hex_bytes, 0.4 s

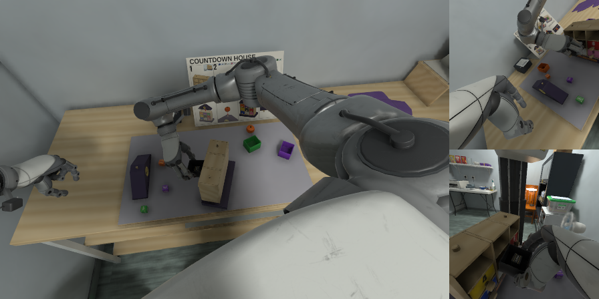R -113 652 371, 49 87 -9, -11 -4 -99, 45, tips 14 20 134, 26 80 135, 7 81 135, -11 46 61. L -441 547 255, 0 100 0, -25 0 -97, 17, tips 15 -27 134, 16 -74 135, 7 -47 80, -11 -44 71. Base. Head -33 55. Camera 758, 0 82 57, 100 0 0

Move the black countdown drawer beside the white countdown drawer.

82381B84D7FB793825B5D8008008008008008008008008008008008007FD803801800800800D76800800800800800800800800800800800800800800800800800
